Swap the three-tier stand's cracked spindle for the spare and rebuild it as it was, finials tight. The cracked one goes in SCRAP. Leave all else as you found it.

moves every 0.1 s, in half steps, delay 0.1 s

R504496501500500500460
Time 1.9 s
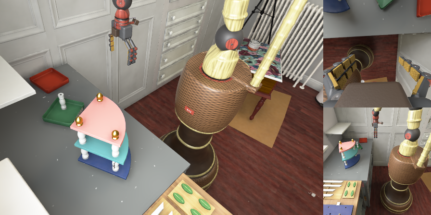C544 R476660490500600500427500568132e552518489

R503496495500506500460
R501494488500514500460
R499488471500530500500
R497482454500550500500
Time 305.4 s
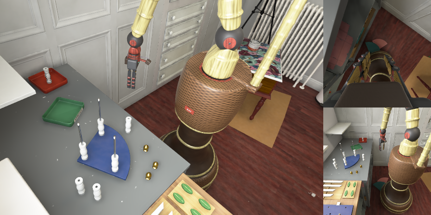C544 R491713508500600500517500599052e529545502

R502496500500502500540
R502496500500500500540
R502498499500500502540
R504498501500500502540
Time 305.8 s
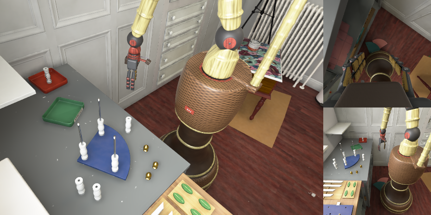C544 R491712508500600500517500599087e529545501

R502496500500500500536
hold
hold
hold
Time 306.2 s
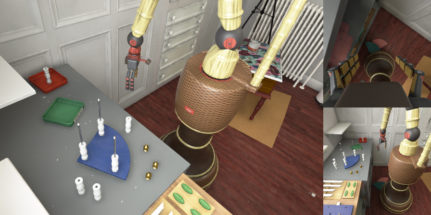C544 R491712508500600500517500599118e529545502

hold
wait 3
R502498500
R502502500
R502512500e490514500
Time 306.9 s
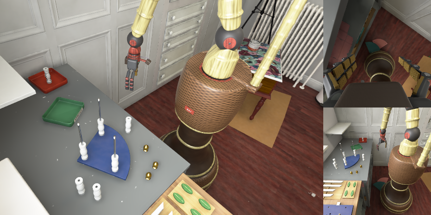C544 R491713508500600500517500599132e529545502

R504522499e487524501
R504530499e487530501
R502524500e492528500
R502516500e496522499
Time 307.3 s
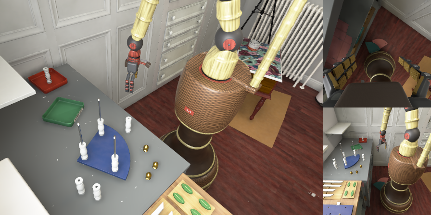C544 R491718508500600500517500599132e527549502

R502510500e498518500
R502512500e498518500
R502514500e498520500
R502514500e498520500
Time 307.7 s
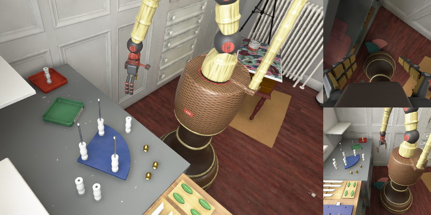C544 R491721508500600500517500599132e527553502

R502514500e496520499
R502512500e496518499
R502512500e498518500
R502512500e499518498
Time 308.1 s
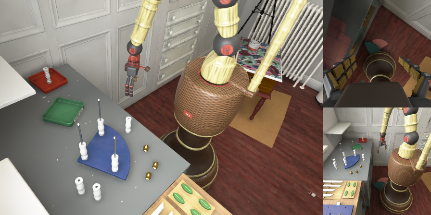C544 R491725508500600500517500599132e527556502

R502514499e499520498
R502514499e496520499
R502514500e496518499
R502512500e496518499
